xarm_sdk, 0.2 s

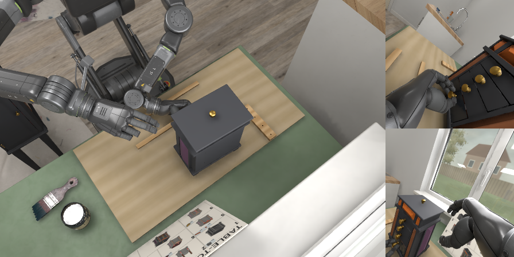R 619 -190 1088, 35 50 -79, 79 29 53, 60, tips 15 9 125, 24 84 125, 7 84 126, -10 40 66, -22 39 59. L 607 -13 850, 98 7 -17, 9 -98 15, 12, tips 15 -33 124, 24 -59 125, 6 -61 125, -10 -43 55, -22 -42 51. Base. Camera 1002 -327 1887, -34 26 -90, 59 80 1
right.set_servo_cartesian([618.7, -189.9, 1088.1, 146.2, -17.1, 121.4])
right.set_gripper_position(532)
right.move_thumb(14.5, 9.0, 124.7)
right.move_index(23.7, 84.4, 125.5)
right.move_middle(6.8, 83.9, 125.6)
right.move_ring(-9.7, 40.4, 66.0)
right.move_little(-21.7, 39.3, 59.3)
left.set_servo_cartesian([606.9, -12.9, 849.5, 138.1, -77.2, 46.5])
left.set_gripper_position(102)
left.move_thumb(15.3, -33.3, 124.3)
left.move_index(24.3, -59.1, 125.2)
left.move_middle(6.3, -60.6, 125.0)
left.move_ring(-9.9, -43.3, 55.5)
left.move_little(-21.8, -41.6, 50.6)
base.move(0.0, 0.0, 0.0)

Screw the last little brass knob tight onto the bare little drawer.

right.set_servo_cartesian([619.0, -189.9, 1087.8, 146.2, -17.1, 121.3])
right.set_gripper_position(534)
right.move_thumb(14.5, 9.1, 124.8)
right.move_index(23.6, 84.5, 125.5)
right.move_middle(6.8, 84.0, 125.6)
right.move_ring(-9.7, 40.4, 66.1)
right.move_little(-21.5, 39.2, 58.8)
left.set_servo_cartesian([606.8, -11.8, 848.6, 115.1, -62.7, 68.3])
left.set_gripper_position(115)
left.move_thumb(15.4, -32.7, 124.2)
left.move_index(24.4, -59.8, 125.1)
left.move_middle(6.2, -61.2, 124.8)
left.move_ring(-10.0, -43.6, 55.3)
left.move_little(-21.1, -40.8, 51.3)
base.move(0.2, 0.1, 0.0)
